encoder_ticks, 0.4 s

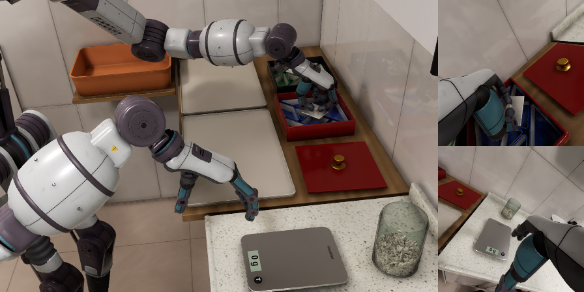R joints 34 35 -35 121 29 -85 31, 597 -122 204, 0 0 -100, 97 26 0, 119, tips 21 -14 152, 30 130 154, 6 130 154. L joints 20 40 -5 89 31 -63 17, 681 520 68, 0 0 -100, -98 -20 0, 2, tips 24 -42 133, 27 -72 135, 9 -56 78. Torso joints 567. Base. Camera 899 -774 864, -32 75 -58, 93 36 -6
2432,2446,1654,3422,2373,1080,2406,119,21,-14,152,30,130,154,6,130,154,2278,2505,1988,3059,2397,1326,2236,2,24,-42,133,27,-72,135,9,-56,78,567,0,0,2048

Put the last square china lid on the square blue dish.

2432,2447,1654,3422,2373,1080,2406,119,21,-14,152,30,130,154,6,130,155,2272,2501,1991,3063,2384,1326,2250,0,25,-44,132,27,-69,134,9,-55,83,567,0,0,2048
